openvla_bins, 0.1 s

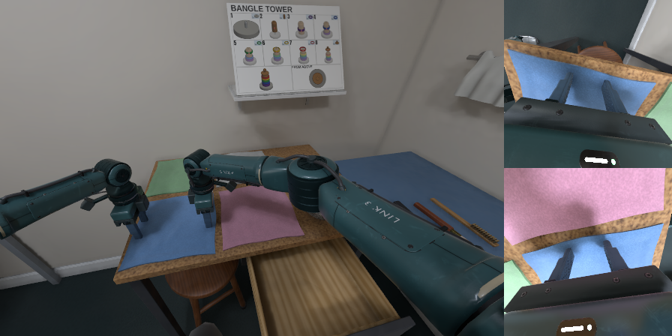R -142 158 621, 0 82 57, 19 56 -81, 56. L -347 183 591, 0 82 57, -19 -56 81, 55. Base. Head -12 35. Camera 1304, 0 -82 -57

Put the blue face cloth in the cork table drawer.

128 129 129 128 128 128 129 128 129 128 128 128 128 127 128 128 128 128 128
